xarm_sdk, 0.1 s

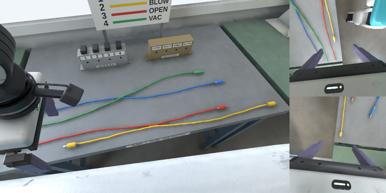R 339 -541 167, 3 -23 -97, 100 9 2, 128. L 268 214 154, -2 24 -97, -100 -9 0, 128. Base. Head -7 57. Camera 139 -8 500, 54 -6 -84, -12 -99 0
right.set_servo_cartesian([338.5, -541.2, 167.2, 179.1, 13.3, 94.8])
right.set_gripper_position(850)
left.set_servo_cartesian([268.3, 214.3, 154.2, -180.0, 14.2, -84.6])
left.set_gripper_position(850)
base.move(0.0, 0.0, 0.0)
head.move(-6.9, 57.3)

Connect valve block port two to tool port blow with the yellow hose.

right.set_servo_cartesian([338.4, -544.0, 156.1, 179.8, 14.2, 93.9])
left.set_servo_cartesian([268.4, 214.1, 154.3, -180.0, 14.2, -84.6])
head.move(-6.8, 57.2)
